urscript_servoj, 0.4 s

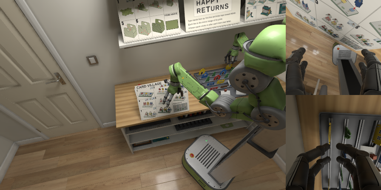R joints 51 26 40 22 146 106 -61, 421 -627 124, 0 0 -100, -91 40 0, 13, tips 18 -15 147, 18 15 146, -18 15 147, -18 -15 147. L joints 4 -45 89 66 56 -143 142, 403 216 220, 0 0 -100, 0 -100 0, 126, tips 18 74 147, 18 -74 147, -18 -74 147, -18 74 147. Torso joints 826. Base. Camera 10 708 932, 59 -36 -73, -61 -79 -10
servoj([0.8975, 0.4603, 0.6917, 0.3754, 2.5543, 1.8493, -1.0663]) # right
rq_move(228) # right
set_thumb([0.018, -0.015, 0.147]) # right
set_index([0.018, 0.015, 0.146]) # right
set_middle([-0.018, 0.015, 0.147]) # right
set_ring([-0.018, -0.015, 0.147]) # right
servoj([0.0669, -0.7865, 1.5609, 1.1511, 0.9765, -2.4899, 2.4798]) # left
rq_move(0) # left
set_thumb([0.018, 0.074, 0.147]) # left
set_index([0.018, -0.074, 0.147]) # left
set_middle([-0.018, -0.074, 0.147]) # left
set_ring([-0.018, 0.074, 0.147]) # left
set_torso([0.826])
set_base([0.000, 0.000, 0.0000])

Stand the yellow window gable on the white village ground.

servoj([0.8966, 0.4560, 0.6963, 0.3772, 2.5526, 1.8514, -1.0663]) # right
set_index([0.018, 0.014, 0.146]) # right
set_ring([-0.018, -0.014, 0.147]) # right
servoj([0.0692, -0.7843, 1.5605, 1.1485, 0.9779, -2.4905, 2.4785]) # left
set_base([-0.022, -0.045, 0.0020])
